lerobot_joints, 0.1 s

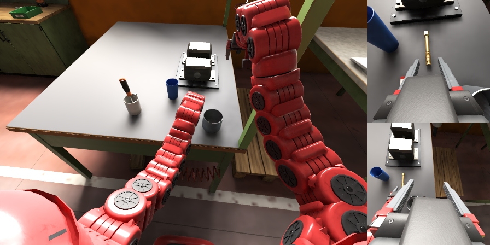R joints 38 33 -32 14 -19 -38 19, 765 -143 358, 65 -13 -75, -12 -99 7, 80. L joints -14 18 -2 16 -14 -25 15, 823 18 44, 70 0 -72, 0 -100 0, 50. Torso joints 620. Camera 162 8 663, 64 7 -77, 11 -99 0
{"right_j1.pos": 38.0, "right_j2.pos": 32.7, "right_j3.pos": -31.7, "right_j4.pos": 13.9, "right_j5.pos": -18.8, "right_j6.pos": -38.0, "right_j7.pos": 19.4, "right_grip.pos": 100, "left_j1.pos": -14.3, "left_j2.pos": 17.9, "left_j3.pos": -2.1, "left_j4.pos": 16.0, "left_j5.pos": -14.4, "left_j6.pos": -24.9, "left_j7.pos": 14.7, "left_grip.pos": 62, "t1.pos": 620.2}

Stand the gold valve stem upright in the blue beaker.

{"right_j1.pos": 38.0, "right_j2.pos": 32.7, "right_j3.pos": -31.6, "right_j4.pos": 13.9, "right_j5.pos": -18.8, "right_j6.pos": -38.0, "right_j7.pos": 19.5, "right_grip.pos": 100, "left_j1.pos": -14.0, "left_j2.pos": 18.0, "left_j3.pos": -2.1, "left_j4.pos": 15.4, "left_j5.pos": -14.1, "left_j6.pos": -24.2, "left_j7.pos": 14.8, "left_grip.pos": 62, "t1.pos": 620.2}
